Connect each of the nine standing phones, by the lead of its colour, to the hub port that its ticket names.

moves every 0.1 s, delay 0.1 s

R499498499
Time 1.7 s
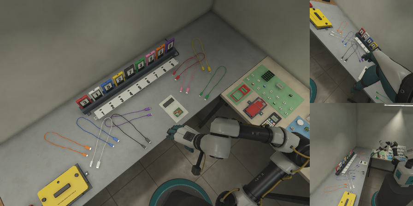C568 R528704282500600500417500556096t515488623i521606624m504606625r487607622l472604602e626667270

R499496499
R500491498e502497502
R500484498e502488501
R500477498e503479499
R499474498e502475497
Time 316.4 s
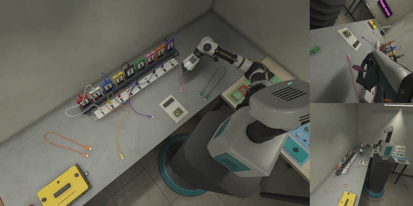C568 R552764407482598503434490426005t518532606i518560608m507545564r490543556l478541551e638718378

hold
hold
hold
R492497509506501504500
R483495519513501509500
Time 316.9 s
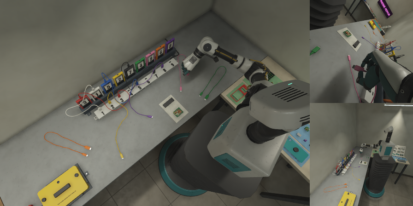C568 R552764407481598504434490426005t517532606i518560608m507545564r490543557l478542551e638718378

R475493529520502514500
R471493535526502517500
R470494536529503519500t500502498
R472498533528504519500t500503498i501494497r500500499
R474507531526506519500t500504498i502493497m500500499
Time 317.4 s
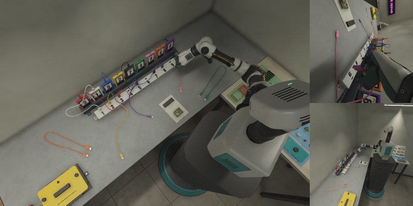C568 R538761425457580542432502427005t517532606i518560608m507545564r490543557l478541551e635722376

R476515528522507518500t500505497i502492496r500501499
R481519521516507513500t500506496i502491495
R486517513510506508500t500507496i501490495
R492510506505504504500
R497503501t500505497i501492495
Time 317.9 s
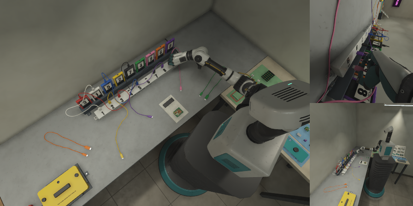C568 R527768438447553566424505436005t517532606i519560608m507545563r490543556l478541551e627734367

Rt500502498i501494496
Ri501495497
Rt500501499
Rm500500501
hold
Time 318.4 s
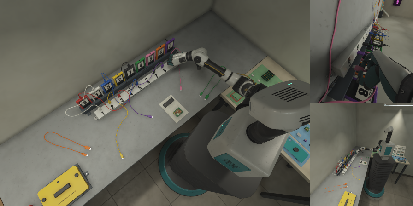C568 R527768438448552567423505436005t517532606i518560608m507545563r490543556l478541551e626735366

R499502499500499500500
R499506499499498500500
R499506499
R500504499
R500503499
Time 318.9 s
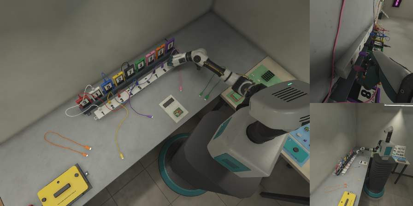C568 R527771438446553566424504435005t517532606i518560608m507545564r490543556l478541551e625735366

R500502499
Rt500502498
R499501499t500503498i501494497
Rt500504498i501493497m500500499
Rt501505497i501492496
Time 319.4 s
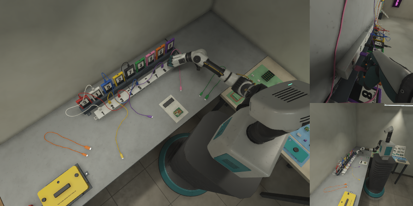C568 R527772438446553566424504435005t516532606i518560608m507545564r490543556l478541551e625736366

Rt501506497i501491496
Rt502507496i502490495
R500501500499500501500t502513493i503484491m500500501r500499501
R501502500498500502500t503522487i505478484
R501504500497500504500t504523485i505476482
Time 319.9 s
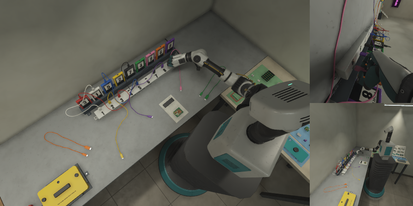C568 R527772438446553565424503435005t516533606i520560608m507545563r490543557l478541551e625736366

R501506500496500505500t504525484i504475482r500501499
R502508500494500506500m500500499
R502510501493500507500
R501509501495500506500i506474481
R501508501
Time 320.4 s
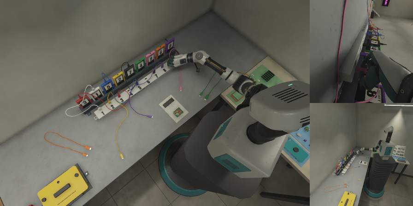C568 R527774438440552561425489435004t514534606i518561609m507545563r490543556l478541551e626734368

R501506500
R501505499499500500500
hold
Rt507523485i507473479
hold
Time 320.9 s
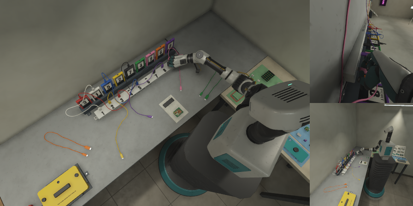C568 R527776439439551560425486435004t514534606i518561609m507545563r490543556l478541551e625734368

hold
hold
hold
hold
hold
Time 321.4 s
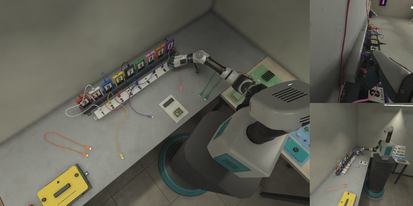C568 R527776439439551560425486435004t517534606i518561609m507545563r490543556l478541551e625734368

R500500499
R500497499500500500500
R500495499
R499494498t503522486i506475480
R499495498t502519488i505479484m500501499r499500499l500501499
Rt500515491i504483488m500501498r499501498
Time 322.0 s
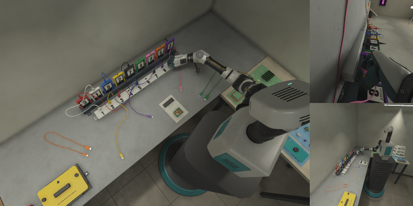C568 R527775439439551560425486435005t519533607i518559609m507545563r490543556l478541551e626734369

Rt499513492i502487492
R500498499i502490495m500499500
Rt499516489i501494500r500499500
Rt499517488i500497503
hold
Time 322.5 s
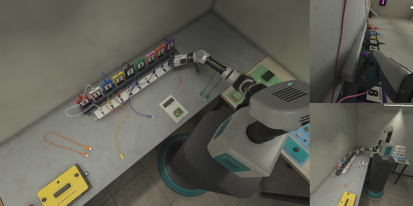C568 R527774439439551560425486435003t519530610i520552601m507545561r490544555l478542550e626733369

Rt500517487i499499504m500500501r500500501
R502496496499499499500
R510491488494497496500
R518486480488494492500i501493499l501499501
R526486472480494488500t501512491i503486492
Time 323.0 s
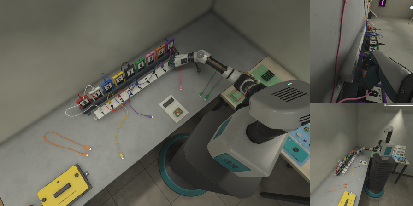C568 R529773437439555557426486434004t518534607i518560609m507545562r490543556l478542550e629732369

R529490468475495484500i504482487
R527496468473497481500t501510497i505478484
R523501471473500479500t501510498i504476481
R520505471474501477500t502507502
R519510470476502476500t502504504i505480482
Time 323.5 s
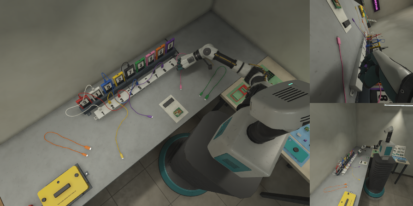C568 R543772420457587523425479437000t518545595i518559611m507545562r490543556l478541551e639722374

R519517466478502475500t502504507i505479482m500500501
R520523461481501476500t500503506i505478481
R519524459486500481500t500504506i506477480
R519521461491499487500t500504505i506477478
R516515468496498493500t500503505i506477477
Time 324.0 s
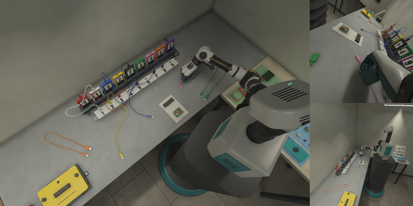C568 R555782401496599489417491445000t521555592i519552612m507545563r490543556l478541551e634729370

R511509478499499497500t499500506i506480480m500501499r500500499
R505503489t498497507i504483484m500501498r500501499l499501499
R502502496i505482483m500500499
Rt498499505i505480480
Rt499501504i506478477l501500501
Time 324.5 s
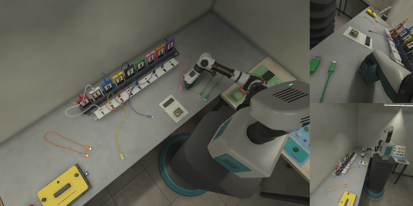C568 R560786391503599485417494444000t521557594i518552613m507546562r490544555l477542550e639730366

Rt500503502i507476474r500499500
Rt500505501i507474471
Rt500505499i507473472
Rt499499504i506479478m500500502r500499502l500499501
Rt496484510i502497491m500498507r500497503l500499502
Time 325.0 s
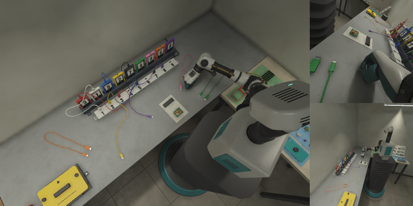C568 R560786391503599485417494444000t523559593i519552613m507545562r490543556l478542551e639730366

Rt495468513i498515496m500499507r500498508l501497506
Rt495466514i498520497m500499509r500498508l501498507
Rt495467511i498518499m500500506
Rt498484504i499507499r500500502l501500503
Rt498487504r500500502
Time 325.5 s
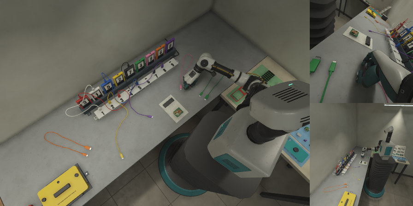C568 R560786391503599485417494444010t519531603i517569609m507543572r490540565l479539558e638731366

R501503501t497491502l500500501
Rt497491502r500500501
hold
R500502500
R500499500t500495502
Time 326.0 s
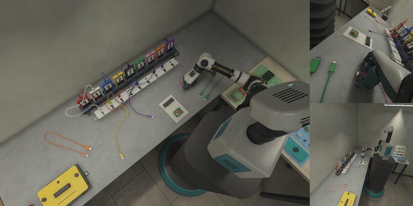C568 R560785391504599486417495444019t516523605i517570608m507543574r490540566l479539560e639730366

R500492500t501496503
R499483500t501498501
R498476500t501503500
R499475500t501505499
R499482499t501505499
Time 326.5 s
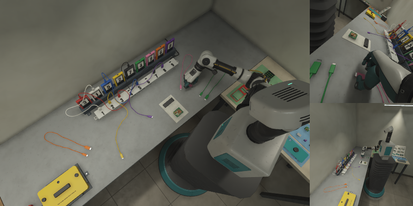C568 R561780391503599485417494444022t516519607i517570608m507543574r490540566l479539560e642726369

hold
R499498499
Rt500501500
hold
R499495500499499499500t499499500i500499500
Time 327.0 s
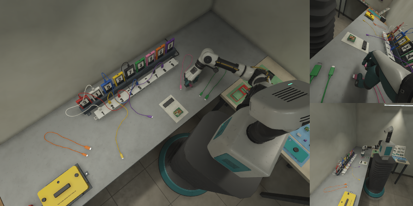C568 R561776391503599485417494444017t517524606i517570608m507543574r490540566l479539560e643723371

R498485502496499497500t500503499i501495499m500500499r500500499l500500499
R496481508492501493500t500501500i500499500m500500501r500501500l501500500
R493487520486506489500t501505499i501496499m500500499r500500498l500500499
R490498525483508487500t500500501i500502501m500500501r500500501l500500501
R490510521483507487500
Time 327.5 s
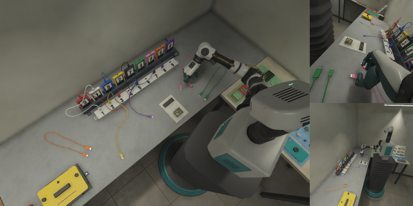C568 R559770396513594470414496449013t517527606i518566607m507543573r490540565l479539559e635725374

R493518513486504489500r500500501
R497520505492500492500
R499516500497498496500t500499500
R500508498499498498500
hold
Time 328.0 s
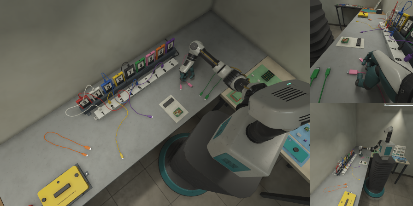C568 R557779401525585453412499452015t517526607i517569608m507543574r490540566l478539560e613732374

hold
hold
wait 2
R501498498
hold
hold
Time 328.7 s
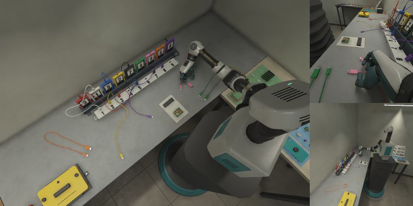C568 R558779401526585453412500452016t517525607i517569608m507543574r490540566l478539560e612732374

hold
R500490500502503503500
R499483500503505504500
R498487499502502502500
R497499497500498500500
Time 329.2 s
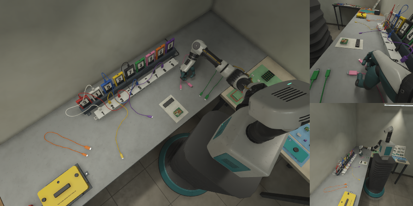C568 R557775401521587455411498455016t517525607i517569608m507543574r490540566l478539560e617731375

R496508498499496498500
R497512499498496497500
R499508499
hold
R501499499500499499500
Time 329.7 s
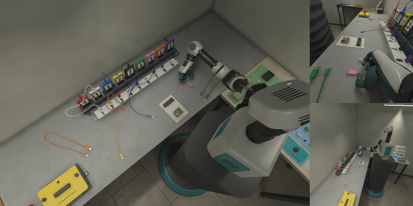C568 R556779401526585454413499451016t517525607i517569608m507543574r490540566l478539560e611732374

hold
hold
hold
R502503495
R505508492
R508512490
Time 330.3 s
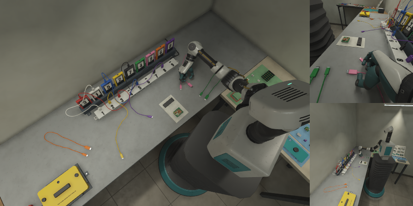C568 R557780400527585454413500450016t517525607i517569608m507543574r490540566l478539560e610733373

R508512490501500501500
R506511492
R505509494
R503506496
R501504497
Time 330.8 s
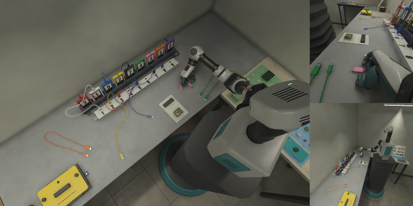C568 R560786397526585455413500450016t517525607i517569608m507543574r490540566l478539560e614735370

hold
hold
Rt500505500i500495500
hold
Ri500495500
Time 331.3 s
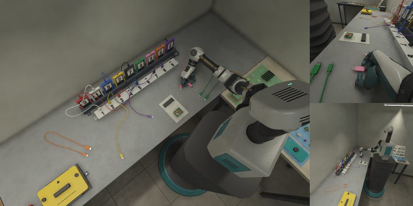C568 R560787396526585455413500450013t518527606i518566608m507543574r490540566l478539560e614735370

Ri501495500
Ri501495500
Rt500502500i501495500
Rt500501500i500499500
Rt500503499i500496498m500500499r500500499l501500499
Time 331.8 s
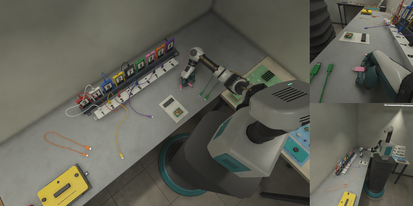C568 R560787396526585455413500450007t518530606i518560608m507543574r490540566l478539560e614735370

Rt500507497i501492496m500500497r500500497l501500497
Rt501510496i502490495
Rt500509496m500500497r500500497
Rt500509496i502490496m500500497r500500497l501500497
Rm500500497
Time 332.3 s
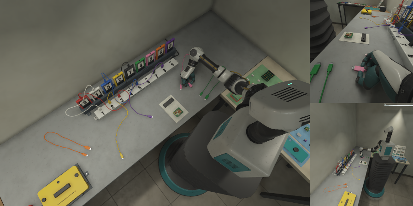C568 R560788396526585455413500450005t519532606i519560608m507543571r490540563l479539557e614735370

Ri501490495m500500497r500500497
Rm500500497r500500497l500500498
R500497499
R500495499m500500497r500501497l500500498
R499490500t499507496i501491496m500500497l500501498
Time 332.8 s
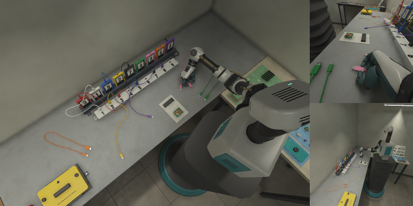C568 R560787396526585454413500450005t519532607i518560608m507543566r490540559l479540554e614735370

R497486501t499504497i501494497
R495482504t499503498i501495498m500501498r499501499
R493481506i501495497r499502499l500501499
R493483507m500501500
R494487505
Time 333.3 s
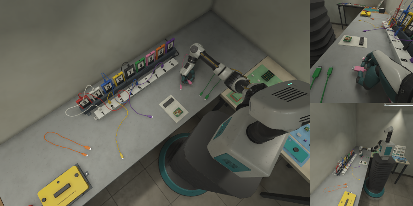C568 R558780398526585455413500450005t518532607i518560608m507544563r490542557l478541552e614733372

R496492503
hold
hold
hold
R494491507504500504500
R487483516509499510500
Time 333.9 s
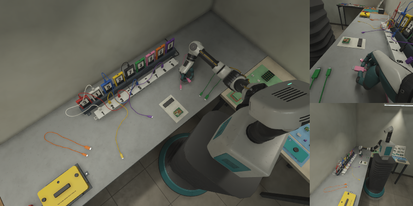C568 R557778400526585454413500450005t518532607i518560608m507545563r490542556l478541551e612732374

R482478524515499517500
R480479527520498521500
R480482527522497523500t500504498i501493497
R481486525523496524500t500505497i502492496r500501500
R483489523523496524500t500506497m500500499
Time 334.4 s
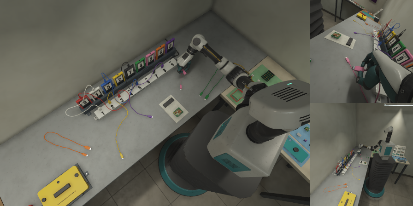C568 R547769413499598481417489446005t518532607i518560608m507545563r490542556l478541551e617728378

R484490522523497523500t500507496i502491495
R484490521524498522500t500508496i501490495
R484491521525499521500i501490494r500500499
R485493520526500521500t500507496i502491495
R484495519526501520500t500508496i502490495
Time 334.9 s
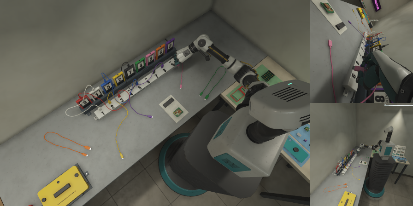C568 R537764427460589521426483435005t518532607i518560608m507545563r490543556l478541551e627725378

R484501516524503519500t500509495i502490494
R484507514522505517500
R487514511517506513500
R490515507511505508500
R494511503505504504500t499505497i501492496l500501500
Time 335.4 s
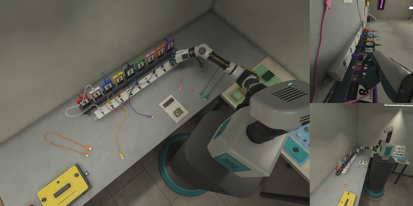C568 R528765437439558555427487433005t518532607i518560608m507545563r490543556l478541551e629729372

Rt499503498i501494497
hold
Rm500500501
Rr500500501l501499501
hold
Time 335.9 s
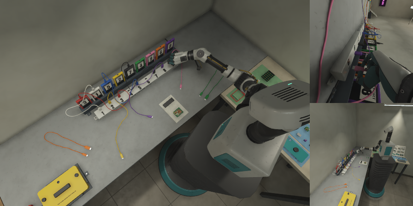C568 R527769438439553559425487435005t518532607i518560608m507545563r490543556l478542551e628732370

hold
R499498499
R499497499
hold
hold
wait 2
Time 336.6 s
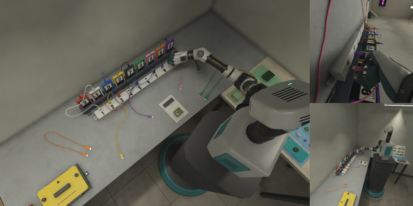C568 R527768438439553559425487435005t518532607i518560608m507545563r490543557l479541552e627732370

R499503499502501499500
R498507499502502498500
R498507498
R499503499501501499500
R500502499
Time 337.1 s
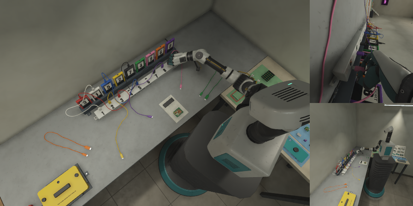C568 R526771438441553561424489436005t518532607i518560608m507545563r490543557l479541552e626734368

R500503499
hold
hold
Rt500504498i501493496r500500499
Rt501505497i502492495l500501499
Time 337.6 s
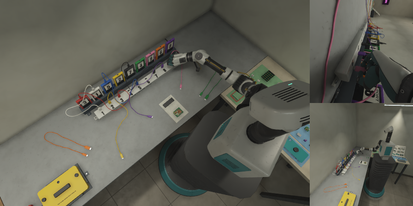C568 R526772439442553562424490436005t517532607i518560608m507545563r490543557l479541552e626734368

Rt501506497i502491495m500500499
Rt501507497i502490495
Rt501508496i502489494
hold
hold
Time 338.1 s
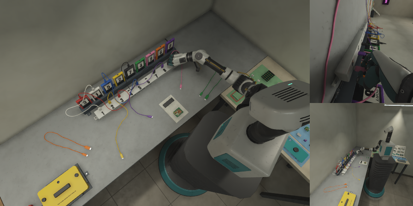C568 R526772439442553562424490436005t518532607i518560608m507545563r490543556l478542551e626734368

hold
R500501499
R500503499499500501500t502515492i503484490m500500501r500500501l500499501
R501505499t503523486i505477484
R501507499499500501500t503524485i505476482
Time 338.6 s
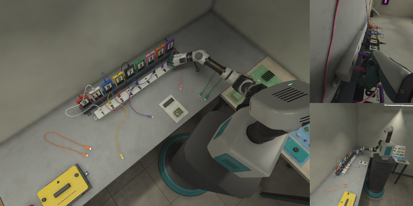C568 R526772439441553561424489436005t517532606i518560608m507545563r490543556l478542551e625734368

R501509499499500501500t504525484i506475481r500500499
R500510500m500500499l501501499
R500509500499500500500i506474481
R500509499
R500508499
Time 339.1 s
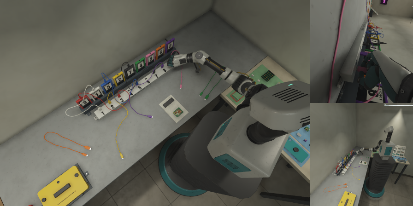C568 R526775439440552561424487436004t515533606i518560609m507545563r490543556l478542551e625734368

hold
R500504498
R500503498
hold
hold
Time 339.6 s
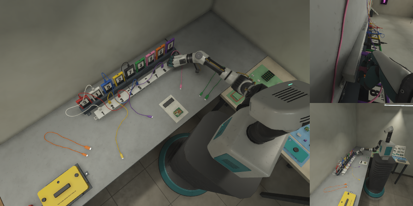C568 R527776439440552561424487436004t515534606i518561609m507545562r490543556l478542551e624735368

R500501498t503513493i503485491
R499499499500500500500t501500500i500499500
R499499499t500497500i499502500
R500499499501500500500t500495501i499504500
R500496499502500500500t500493500i499507499m500499503r500499502l500499501
